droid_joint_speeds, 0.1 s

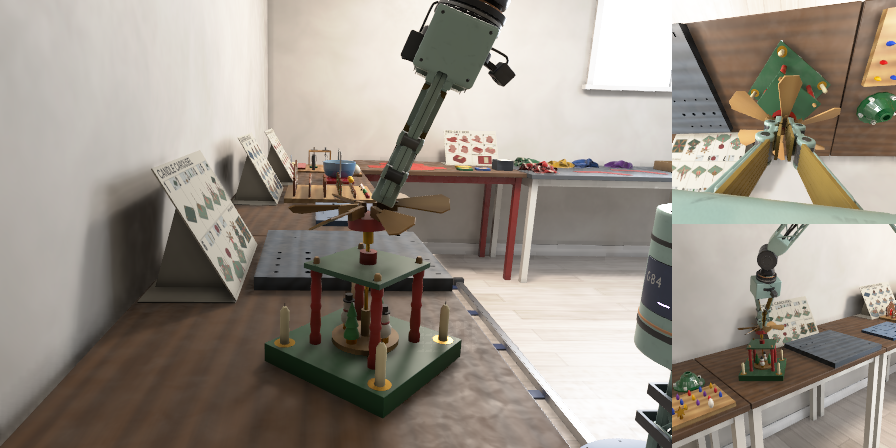R joints -29 32 102 -28 33 -117, 815 332 273, 36 -9 -93, 21 98 -2, 7. Torso joints 149. Camera 917 1035 381, -4 -97 -22, -100 3 3

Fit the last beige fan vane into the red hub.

[-0.01, 0.02, 0.02, -0.03, -0.03, 0.04, 1.00, 0.000]
